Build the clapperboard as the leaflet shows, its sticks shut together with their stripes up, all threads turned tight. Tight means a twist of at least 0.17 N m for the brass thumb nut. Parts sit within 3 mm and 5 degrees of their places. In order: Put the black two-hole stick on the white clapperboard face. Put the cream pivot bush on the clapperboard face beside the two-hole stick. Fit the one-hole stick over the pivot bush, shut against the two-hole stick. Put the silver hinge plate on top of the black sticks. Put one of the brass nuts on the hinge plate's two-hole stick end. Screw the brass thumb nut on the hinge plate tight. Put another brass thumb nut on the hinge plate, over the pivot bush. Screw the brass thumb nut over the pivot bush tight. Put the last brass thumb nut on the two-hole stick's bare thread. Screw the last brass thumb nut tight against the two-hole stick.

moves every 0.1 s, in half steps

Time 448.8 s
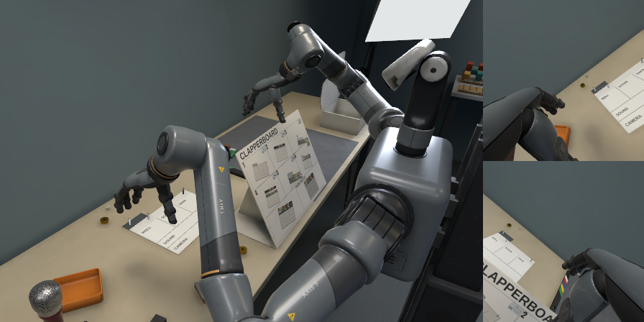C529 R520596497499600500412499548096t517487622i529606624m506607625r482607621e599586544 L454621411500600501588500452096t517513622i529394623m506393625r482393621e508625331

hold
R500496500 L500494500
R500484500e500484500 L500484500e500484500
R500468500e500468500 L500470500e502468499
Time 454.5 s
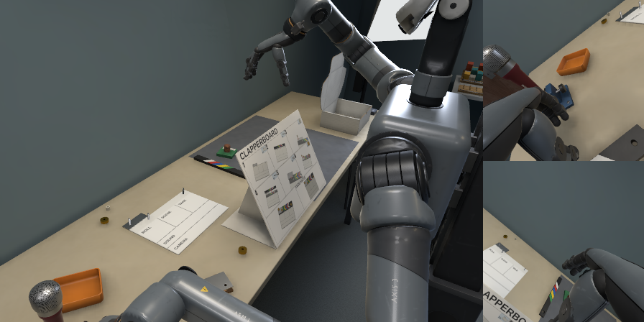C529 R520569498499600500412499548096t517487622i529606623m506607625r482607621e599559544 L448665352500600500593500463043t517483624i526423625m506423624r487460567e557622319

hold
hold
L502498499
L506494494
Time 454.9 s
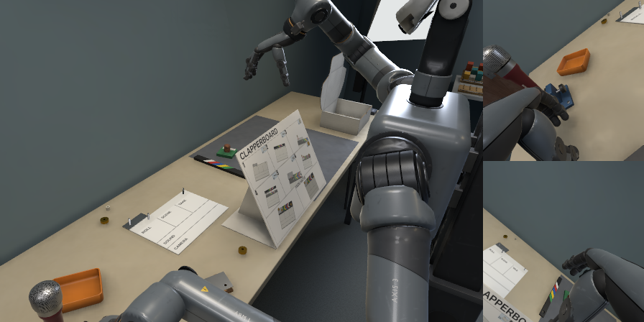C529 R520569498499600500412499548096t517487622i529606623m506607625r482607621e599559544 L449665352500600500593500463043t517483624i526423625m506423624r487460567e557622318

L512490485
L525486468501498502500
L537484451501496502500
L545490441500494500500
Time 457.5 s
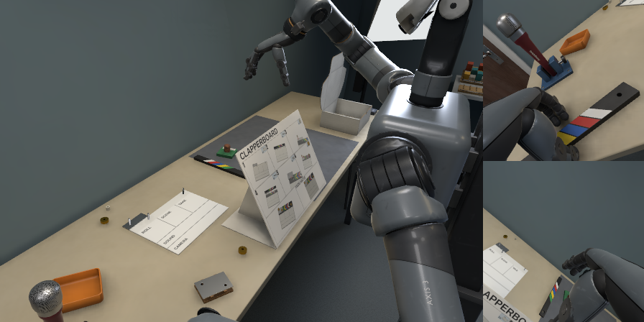C529 R520569498499600500412499548096t517487622i529606624m506607625r482607621e599559544 L462673334499600500594501467044t517483624i526423625m506423624r487460567e573621317

L500512500
Lt499500500
R496500498
L501512497
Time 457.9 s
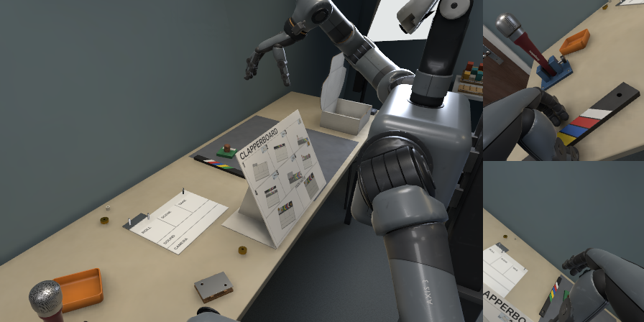C529 R520569498499600500412499548096t517487622i529606623m506607625r482607621e599559544 L462673334499600500594500467044t517484624i526423625m506423624r487460567e573621317

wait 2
Lt500495500i500505500m500505500
hold
Lm500505500
Lt500495500i500505500m500505500
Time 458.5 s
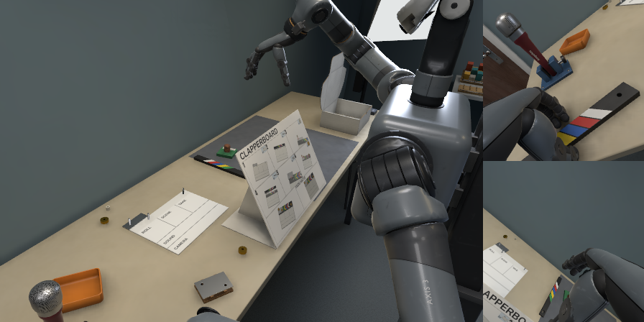C529 R521569498499600500412499548096t517487622i529606623m506607625r482607621e599559544 L462673334500600500594500467039t517483624i526427625m506428624r487460567e573621317

Lt500495500i500505500m500505500
Li500505500m500505500
Lt500494500i499505500m500505500
Lt500493500i499505500m500505500
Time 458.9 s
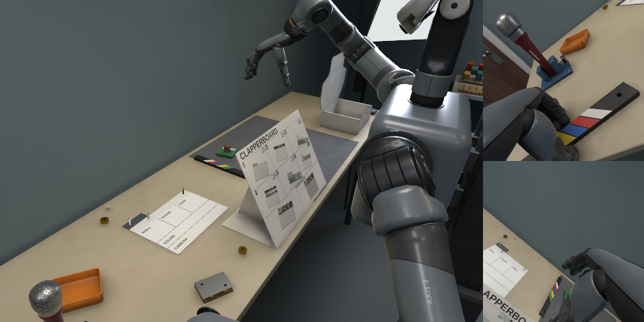C529 R521568498499600500412499548096t517487622i529606623m506607625r482607621e599559544 L462673334500600500594500467034t517483624i525432625m506433624r487460567e573621317

Li499505500m500505500
Lt500492500i499506500m500505500
Lt500491499i499506500m500505500
Li499506500m500505500
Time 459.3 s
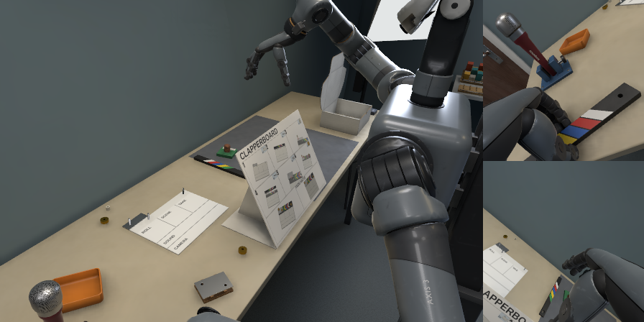C529 R521568498499600500412499548096t517487622i529606623m506607625r482607621e599559544 L462673334500600500594500467026t517482624i525438625m506439625r487460567e573620317

Lt500495499i499506500m500501500
Lt501490499i500503499m500502499r500500499
Lt501483497i500505498m500505497r500500497
Lt502477495i500506497m500507497
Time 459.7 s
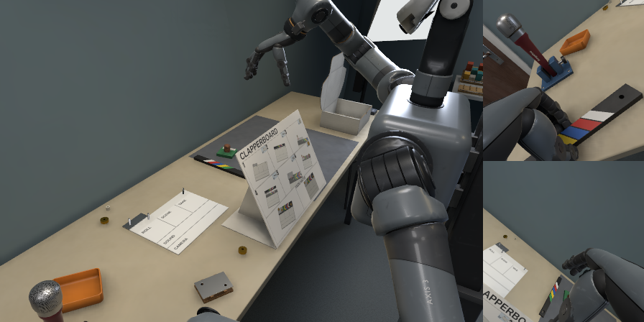C529 R521568498499600500412499548096t517487622i529606624m506607625r482607621e599559544 L462673334499600500594501467024t517481624i525440625m506440625r487460566e573621317

Li499507497m500507497r500500497
L499508498t502478495i499509497m500508497r500500497
L499504498r500500497
L499496498r500500497
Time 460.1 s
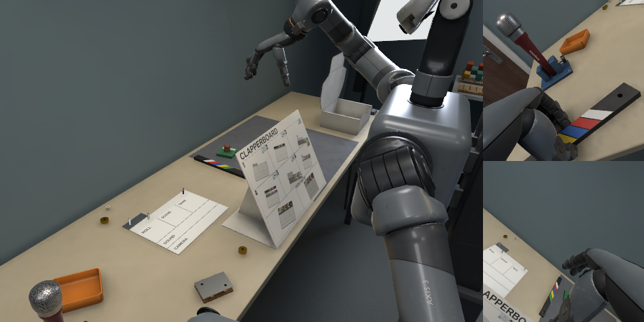C529 R520569498499600500412499548096t517487622i529606623m506607625r482607621e599559544 L462673334500600500594500467023t517479624i525440625m506440625r487460562e573620317

L498484501
L499470506r500500497
L498460520
L497454537500502500500
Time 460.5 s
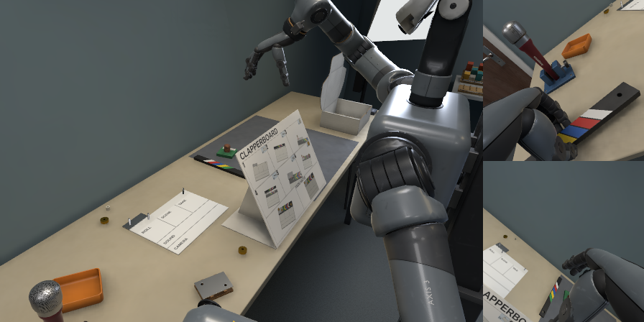C529 R520568497499600500412499548096t517487622i529606623m506607625r482607621e599559544 L462668336499600500594501467023t517479624i525440625m506440625r487460559e573619316

L492458559m500509496r500499498
L488472583500502500500
L486484598500504500500
L486492606500504500500t502480496r500498499
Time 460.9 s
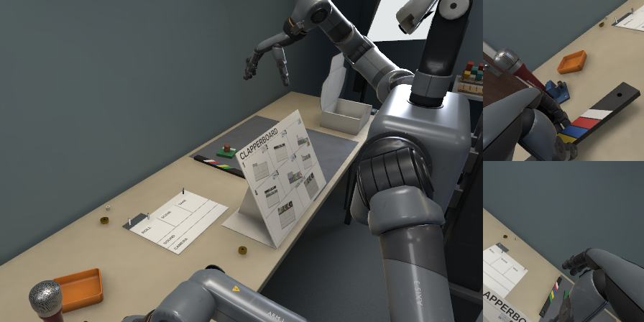C529 R520568497499600500412499548096t517487622i529606623m506607625r482607621e599559544 L459661352499600500594501465023t517479624i525440625m506440625r487459557e567622317

L485498608500504500500
L485500608500504500500
L485500608500504500500
L485500608500506500500
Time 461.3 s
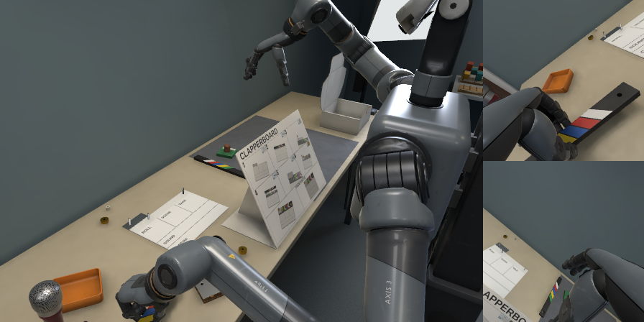C529 R520568497499600500412499548096t517487622i529606623m506607625r482607621e599559544 L456661376500600500593500463023t517479624i525440625m506440625r486457556e556627323

L485500608
L484500609501504502500
L485500608501504502500
L484500607502504499500
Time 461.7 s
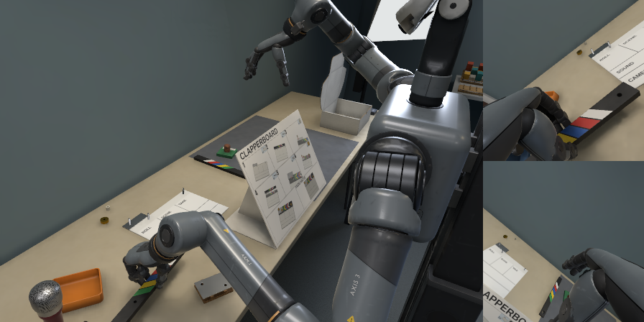C529 R520569497499600500412499548096t517487622i529606624m506607625r482607621e599559544 L452661399499600500591501460023t517479624i525440625m506440625r486457556e543632333

L485500608502504499500
L485500608501504502500
L484498607501504502500
L484498607501504502500
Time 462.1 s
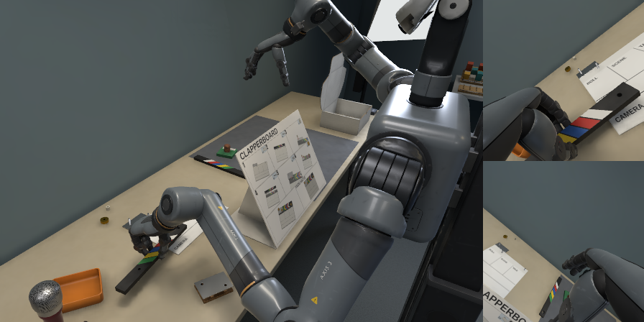C529 R520569497499600500412499548096t517487622i529606623m506607625r482607621e599559544 L449661423499600500590501457023t517479624i525440625m506440625r486457556e531635348

L485500608501504502500
L485500608500504500500
L484498607500504500500
L484498607501504502500
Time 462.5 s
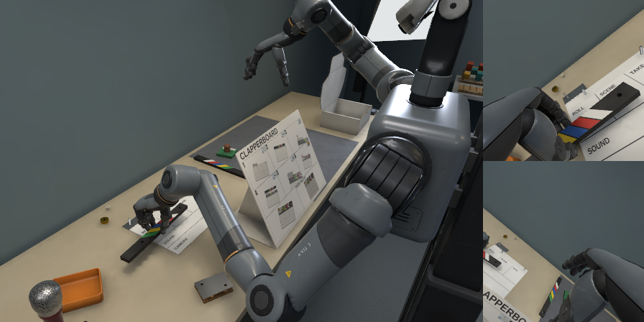C529 R520569498499600500412499548096t517487622i529606624m506607625r482607621e599559544 L446661447499600500589500454023t517479624i525440625m506440625r486457556e521635366

L485500608501504502500
L484500609501504502500
L485500604503504501500
L486502594503504501500
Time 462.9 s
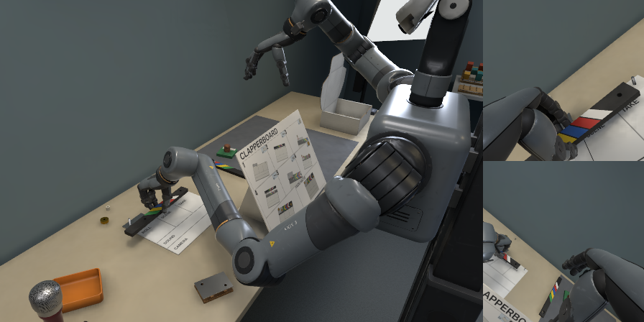C529 R520569498499600500412499548096t517487622i529606623m506607625r482607621e599559544 L442661470499600500587501451023t517479624i525440625m506440625r486457556e514630385

L488504576
L491506550501502502500
L495510527
L498512508
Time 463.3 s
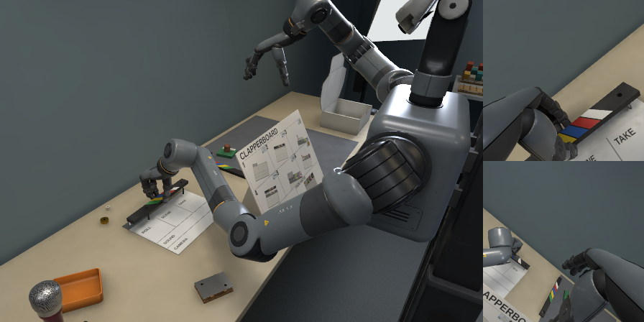C529 R520569498499600500412499548096t517487622i529606623m506607625r482607621e599559544 L441663483499600500586501450023t517479624i525440625m506440625r486457556e512626395

L500512500
L501508497
L500504500
L500502500
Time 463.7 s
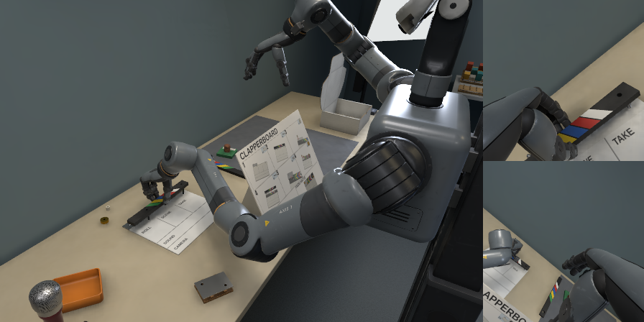C529 R520569497499600500412499548096t517487622i529606623m506607625r482607621e599559544 L441664483498600500586502450023t517479624i525440625m506440625r486457556e512626395

hold
hold
hold
L503500501500502500500
L504500502
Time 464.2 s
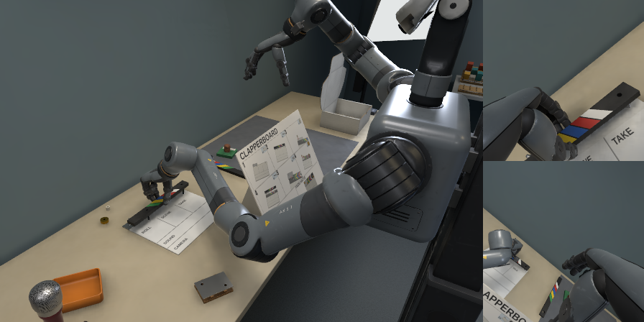C529 R520569498499600500412499548096t517487622i529606624m506607625r482607621e599559544 L441665483498600500586502449023t517479624i525440625m506440625r486457556e513626395

L504500502501504502500
L505500504
hold
L503500501
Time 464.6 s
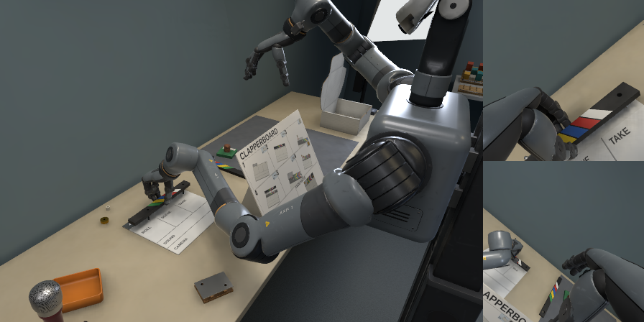C529 R520569498499600500412499548096t517487622i529606623m506607625r482607621e599559544 L442665484498600501585503448023t517479624i525440625m506440625r486457556e513627395

hold
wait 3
L498498501
hold
L500500500500502500500
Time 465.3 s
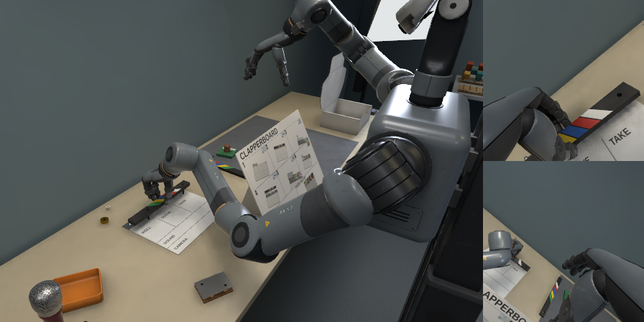C529 R520569498499600500412499548096t517487622i529606623m506607625r482607621e599559544 L441665484498600501585503448023t517479624i525440625m506440625r486457556e513627395

hold
hold
L500500500
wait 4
L500500500
L501502502498498501500
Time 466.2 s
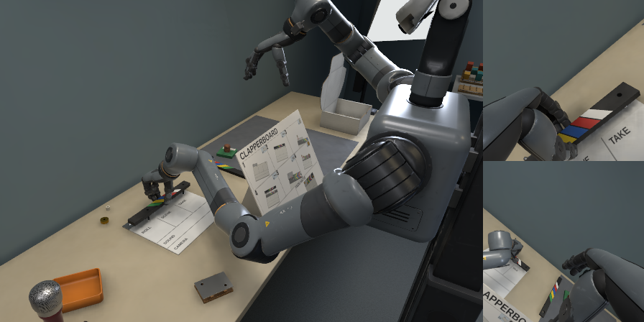C529 R520569498499600500412499548096t517487622i529606623m506607625r482607621e599559544 L441665484498600501585502447023t517479624i525440625m506440625r486457556e513627395

L501504502
L500506500500500500500
L502506499
L502508499
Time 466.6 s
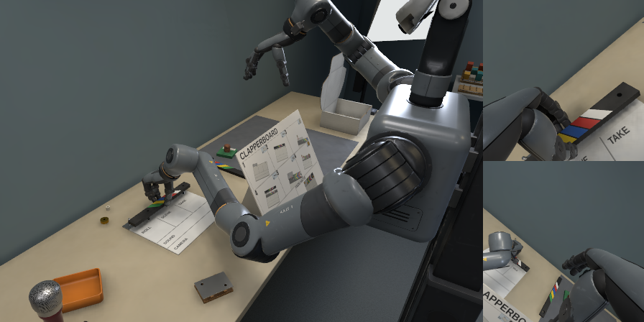C529 R520569498499600500412499548096t517487622i529606623m506607625r482607621e599559544 L441666484497600500585502448023t517479624i525440625m506440625r486457556e513627395

L500508500
L500510500
L500512500
L500514500
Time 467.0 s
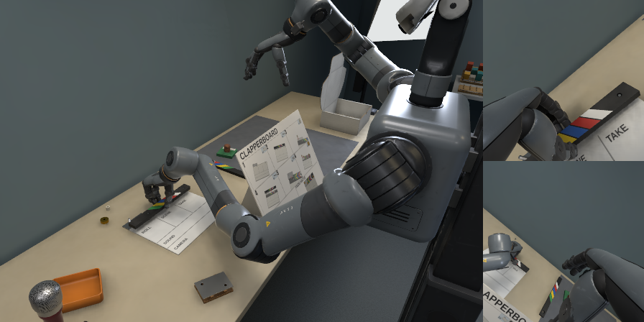C529 R520569498499600500412499548096t517487622i529606624m506607625r482607621e599559544 L441669484497600500585502448023t517479624i525440625m506440625r486457556e514627395

L500512500
L500510500
L500508500
hold
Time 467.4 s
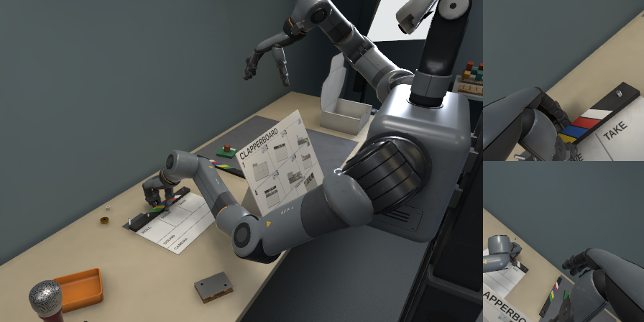C529 R520569498499600500412499548096t517487622i529606623m506607625r482607621e599559544 L441671484497600500585502448023t517479624i525440625m506440625r486457556e514628396

L502502499
hold
hold
Lt502485497i499508497m500508496
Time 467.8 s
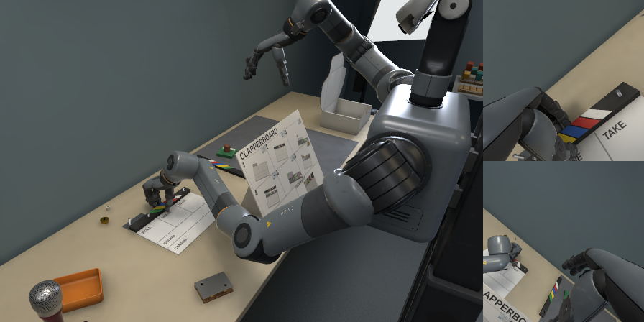C529 R520569498499600500412499548096t517487622i529606623m506607625r482607621e599559544 L441672484497600501585502448023t517479624i525440625m506440625r486457556e514628395

Lt501495499i500503499m500503499
Lt500501500i500499500m500499500
L500498500t500501500i500498500m500498500
Lt500501500i500498500m500498500
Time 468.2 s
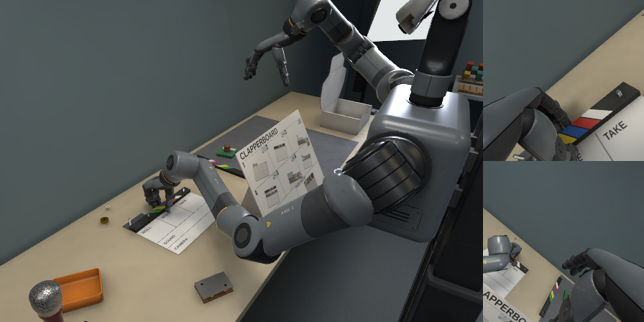C529 R520569498499600500412499548096t517487622i529606623m506607625r482607621e599559544 L441672484497600500585502448027t517481624i525438625m506438625r486457556e514628395

Lt500502500i500498500m500498500
Lt500505500i501494500m500493500r500501502
Lt500506500i501488500m500488500r500501505
L500500500t500502500r500501505
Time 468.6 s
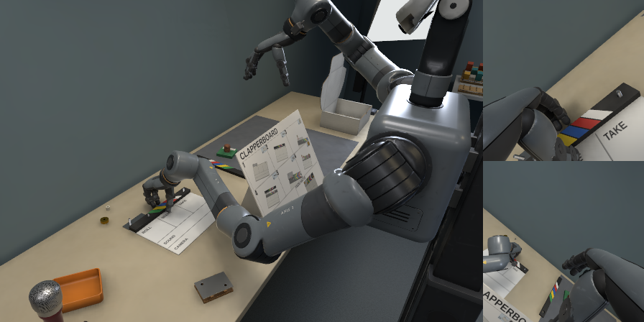C529 R520569498499600500412499548096t517487622i529606623m506607625r482607621e599559544 L441671484497600500585502448040t517486624i526430625m506429625r487458559e514628395

Lt500498500i501494500r500501505
Lt500495500r500501505
Lr500501505
Lr500501504
